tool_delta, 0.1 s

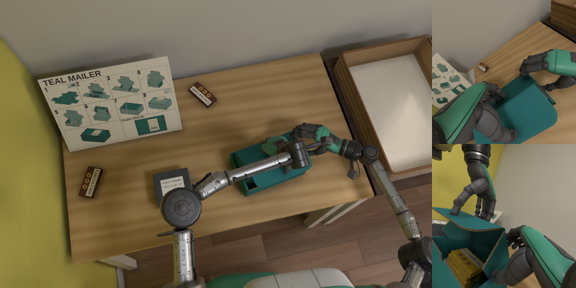R 276 1199 476, -74 66 8, -54 -66 52, 61, tips 15 9 124, 21 85 125, 4 85 125, -12 85 122, -27 87 109. L 200 1140 403, 8 98 -20, 36 -22 -91, 72, tips 15 -3 124, 21 -90 125, 4 -91 125, -13 -90 122, -27 -92 108. Base. Camera 2121, 0 93 37, 100 0 0

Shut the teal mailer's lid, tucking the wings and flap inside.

R499498502500500500508t500492500i500500500m500500500l500500500 L499499511516500501489t500491500i500505500m500502500r500506500l500506501 B500500500
